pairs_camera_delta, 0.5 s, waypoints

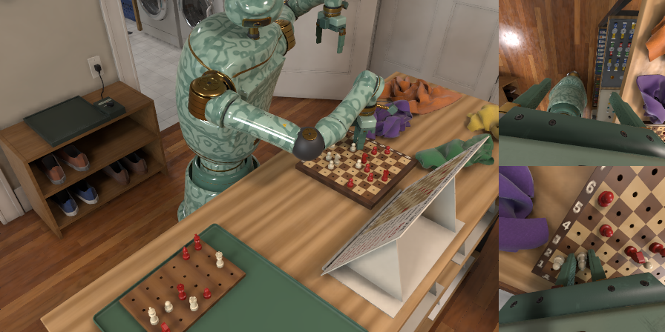R 357 -76 1356, 3 77 64, 10 63 -77, 24. L 314 -477 1631, 3 77 64, 56 51 -65, 110. Base. Camera 1630, -3 -77 -64

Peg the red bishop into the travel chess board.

R: position x=-1 y=-25 z=-23 rotation rx=-0.1 ry=+0.1 rz=+0.0 | L: position x=+0 y=+0 z=+0 | base forward=+0 left=+0 turn_left=+0.0
